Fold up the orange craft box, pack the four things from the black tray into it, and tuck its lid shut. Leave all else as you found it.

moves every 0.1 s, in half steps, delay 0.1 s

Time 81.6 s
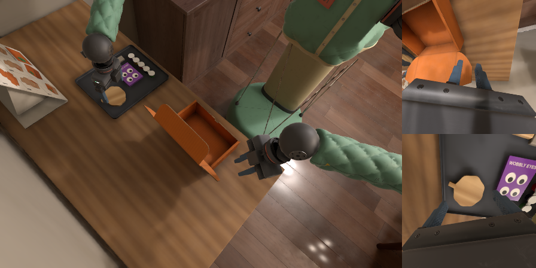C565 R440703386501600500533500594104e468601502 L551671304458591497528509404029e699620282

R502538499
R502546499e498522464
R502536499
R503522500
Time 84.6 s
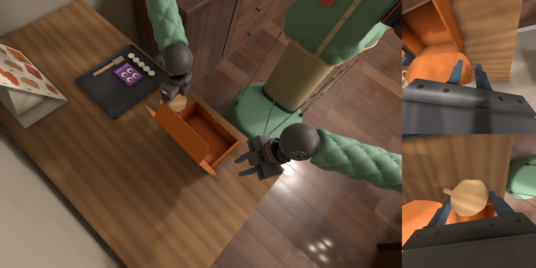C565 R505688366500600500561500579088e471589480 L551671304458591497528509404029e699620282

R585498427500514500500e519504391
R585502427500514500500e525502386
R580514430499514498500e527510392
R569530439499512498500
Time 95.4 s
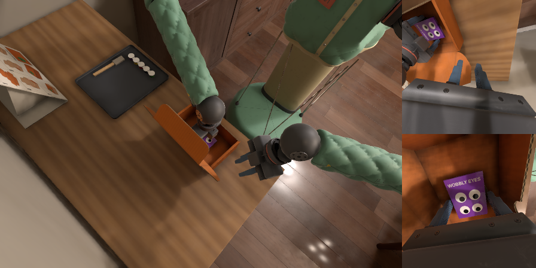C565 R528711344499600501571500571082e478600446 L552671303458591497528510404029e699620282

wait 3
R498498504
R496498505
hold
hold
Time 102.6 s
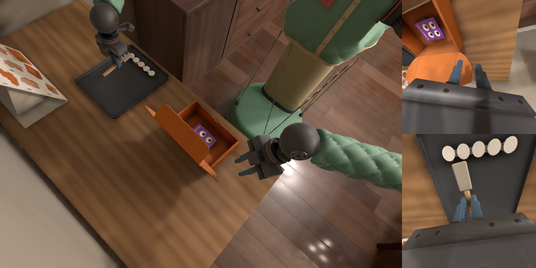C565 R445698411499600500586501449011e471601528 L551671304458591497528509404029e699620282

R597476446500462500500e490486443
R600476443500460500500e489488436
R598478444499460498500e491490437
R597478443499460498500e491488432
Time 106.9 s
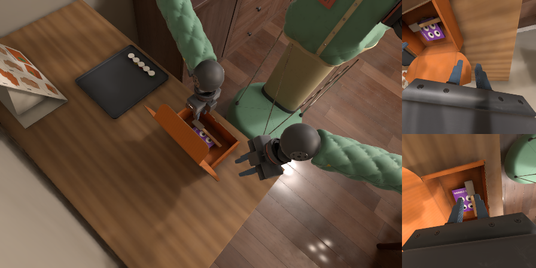C565 R518688361500600500570501571026e471592472 L552671304458591497528509404029e699620282

R417500582500498500500e485514594
R417502582500498500505e487514597
R418504584500498500500e492516593
R419506585500498500503e496516592
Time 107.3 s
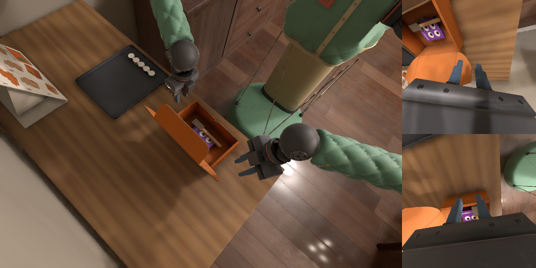C565 R500689378500600499569500572031e469593495 L551671304458591497528509404029e699620282

R423512587e500518587
R426516588501498502503
R428518591501498502500
R431520591501498502503
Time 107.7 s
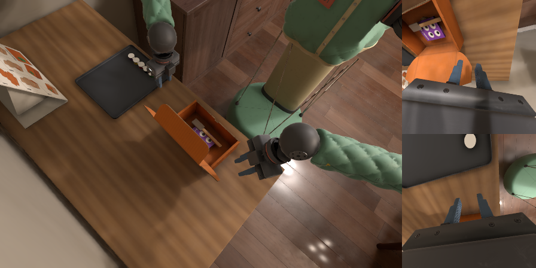C565 R484692396500600500568500573037e470597516 L551671304458591497528509404029e699620282

R432520590500498500500e513520580
R434518589500498500503e515516574
R431518591e518520574
R435518586501498502500e518522564
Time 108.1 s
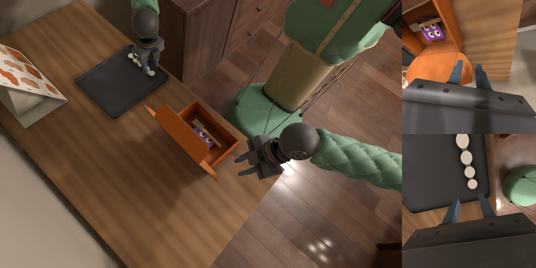C565 R470697415500600499567500574043e473602536 L551671304458591497528509404029e699620282

R443518575e515518551
R459510553e510512530
R477504530
R494498512500500500503
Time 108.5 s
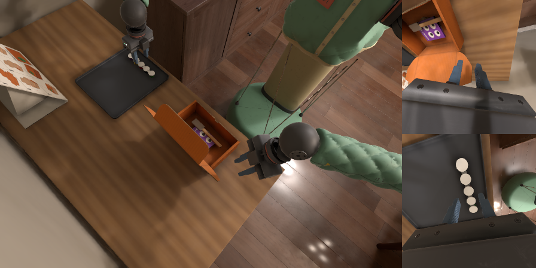C565 R461700427500600500567500575043e477605546 L551671304458591497528509404029e699620282

hold
R503496500
hold
hold
hold
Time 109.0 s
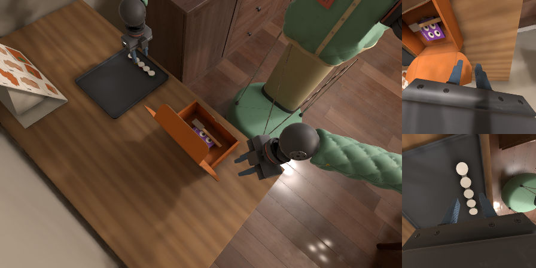C565 R461700427500600500567500574046e477605547 L551671304458591497528509404029e699620282

hold
hold
hold
R505496496
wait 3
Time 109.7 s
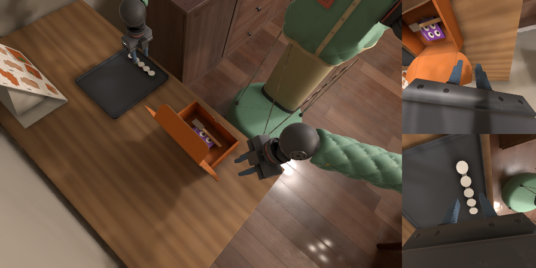C565 R461700427500600500567500574046e477605546 L551671304458591497528509404029e699620282

R505516496501498502500
R507538492
R505554494
R503554498
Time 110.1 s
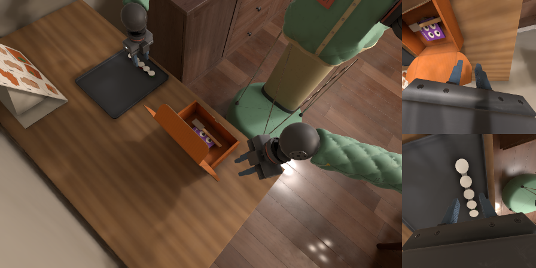C565 R461707425500600500566500575046e476606543 L551671304458591497528509404029e699620282

R503538500e490504473
R503514500
R504502502 L504496502500500500500
hold
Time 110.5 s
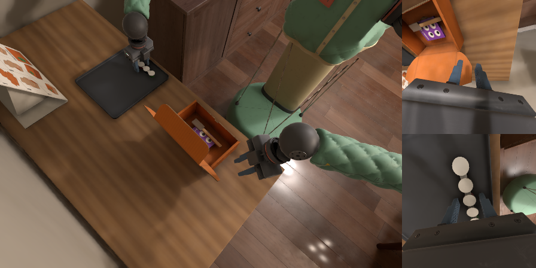C565 R461713426500600500566500575046e475607541 L551671304458591497528509404029e699620282

hold
R502494499500500500474
hold
hold
hold
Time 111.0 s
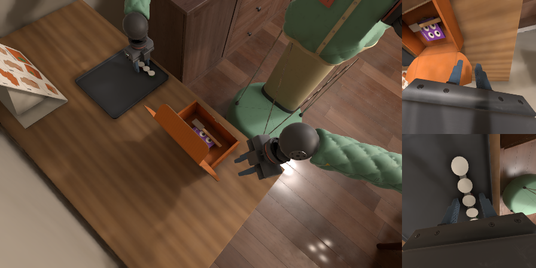C565 R461713425500600500566500575046e475607541 L551671304458591497528509404029e699620282

hold
hold
hold
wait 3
R503472498
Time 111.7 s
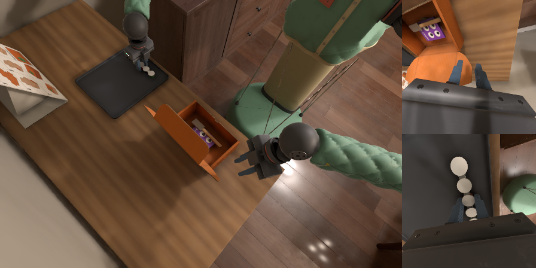C565 R461713425500600500566500575026e475607541 L551671304458591497528509404029e699620282

R510446490
R526428471
R545428449500502500500
R559440429e479472426
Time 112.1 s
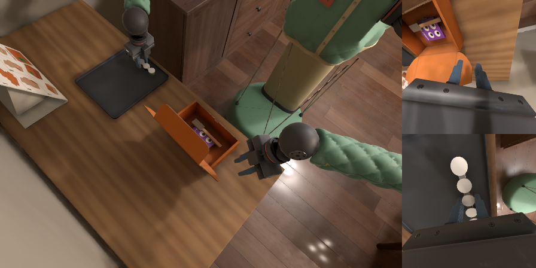C565 R465703421500600500566500575026e474604540 L551671304458591497528509404029e699620282

R566458418500502500500e477472405
R570468413e478476400 L502498499
R568470414500502500500e481482397
R568470417e484482398
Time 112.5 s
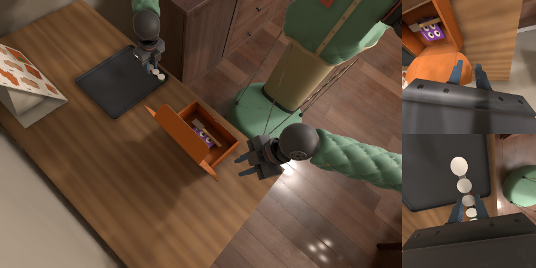C565 R477695405499600500567500574026e471599523 L551671304458591497528509404029e699620282

R569468416499502498500e488480397
R573472413e490486390
R573478413500502500500e494490388
R573482413e498488384
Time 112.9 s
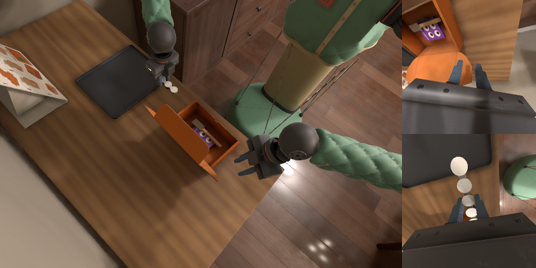C565 R491689387500600500568500573026e469594503 L551671304458591497528509404029e699619282

R573490418500502500500e502492389
R573492418e506500388
R576494418498502501500e511500384
R576498418e515502386
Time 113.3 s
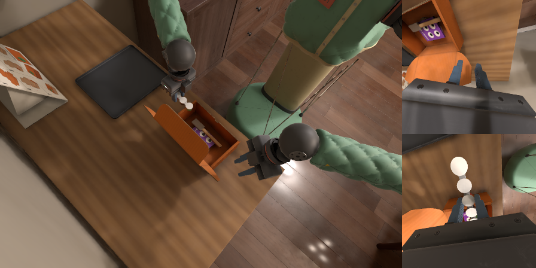C565 R506688369500600501569500572026e470592481 L551671304458591497528509404029e699620282

R578498417500502500500e520506383
R576502418499502498500e526506384
R569510421
R549534436498502501500
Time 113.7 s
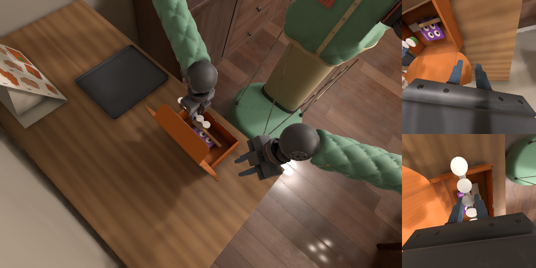C565 R522689352500600500570500571026e474592459 L551671304458591497528509404029e699620282

R527558455500502500500
R506574475e511552452
R495572486e508546467
R492556496
